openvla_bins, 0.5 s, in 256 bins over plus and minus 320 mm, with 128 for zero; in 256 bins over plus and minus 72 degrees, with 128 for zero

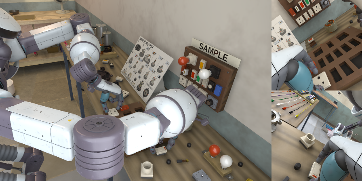R 108 244 836, -4 84 55, -94 15 -30, 32, tips 21 22 154, 21 95 155, 9 54 93. L -115 87 985, -3 84 54, -90 21 -39, 21, tips 21 -29 153, 23 -87 155, 9 -54 93. Camera 686, 4 -84 -54

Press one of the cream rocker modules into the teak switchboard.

128 130 129 128 128 128 22 128 131 127 129 124 127 128 128 127 128 128 128 128 128 128 44 128 128 128 128 128 128 128 128 128
